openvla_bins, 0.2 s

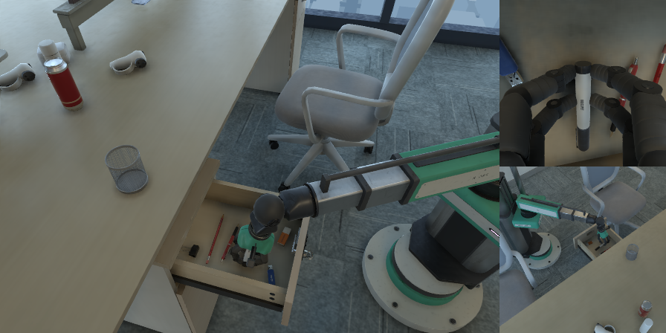R -6 255 959, -21 63 75, -96 -28 -3, 11, tips 18 -13 146, 18 14 146, -18 14 146, -18 -14 146. Camera 1428, -1 -68 -74

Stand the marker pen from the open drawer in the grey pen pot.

128 121 119 135 102 152 0 128 128 128 128 128 128 128 128 128 128 128 128
